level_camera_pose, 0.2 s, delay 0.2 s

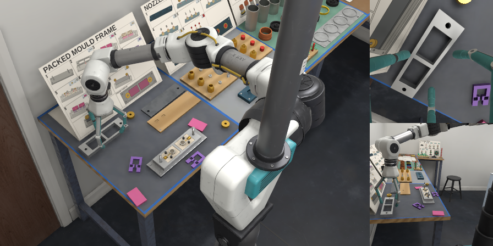R -270 1346 1041, 0 100 0, 77 -1 -64, 89, tips 0 -50 200, 44 25 199, -44 26 199. Base. Camera 2182, 0 78 63, 100 -1 0
R433837510500600500577499436089t500500500i500500500m500500500 B500500500

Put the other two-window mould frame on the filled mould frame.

R431837510500600500573500431089
